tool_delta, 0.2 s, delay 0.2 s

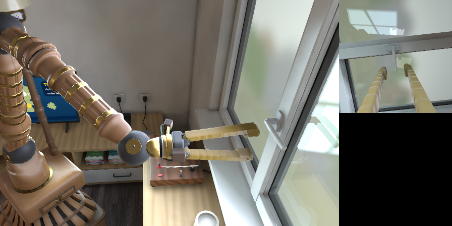R 232 497 525, 100 -1 8, -1 -100 3, 70. Camera 1875, 1 60 80, 100 -2 0

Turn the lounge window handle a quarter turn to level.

R500500465501500500500
